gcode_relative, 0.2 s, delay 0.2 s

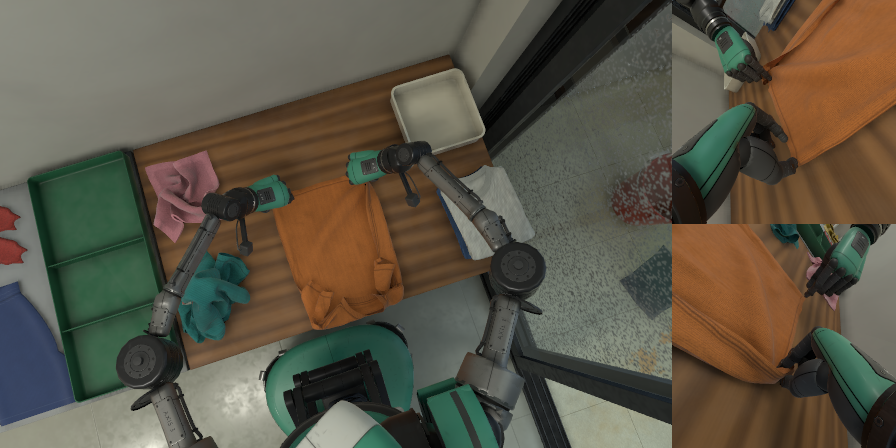R 620 -233 20, 19 -1 -98, 9 100 1, 0, tips 5 41 123, 18 51 126, 6 45 62, -10 43 56, -22 42 51. L 623 -13 41, 20 -1 -98, 1 100 -1, 14, tips 15 -26 124, 15 -67 125, 6 -43 74, -10 -41 66, -21 -39 60. Base. Camera 341 -74 1164, 16 -5 -99, -32 -95 0

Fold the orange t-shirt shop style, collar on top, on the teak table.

T1 G91 G1 X0.0 Y0.0 Z0.0 A0.0 B0.0 C0.0 S0.6
T2 G91 G1 X1.9 Y-3.0 Z-13.7 A0.0 B0.0 C0.0 S14.4
